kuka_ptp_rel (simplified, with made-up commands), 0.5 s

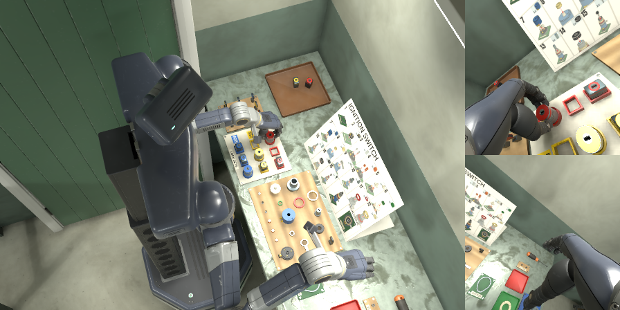R joints 92 80 -47 103 85 -97 5, 381 -446 445, 0 0 -100, 100 0 0, 96, tips 15 -12 123, 21 106 124, 4 106 125, -13 107 122, -28 104 102. L joints -7 -14 3 108 -3 -56 8, 403 185 55, 1 -2 -100, -100 -5 -1, 24, tips 15 -27 124, 24 -65 126, 6 -66 125, -10 -43 56, -22 -41 51. Torso joints 708. Base. Camera 23 -690 1838, 11 42 -90, 96 -29 -2

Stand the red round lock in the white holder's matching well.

L: PTP_REL {A1 0.02, A2 -0.02, A3 0.01, A4 -1.06, A5 -0.01, A6 1.08, A7 0.03}
L: GRIP(9.3)
L: SET_thumb({thumb_x -0.9, thumb_y 13.6, thumb_z 7.0})
L: SET_index({index_x 1.2, index_y -6.4, index_z 2.8})
L: SET_middle({middle_x 0.2, middle_y -4.4, middle_z 2.9})
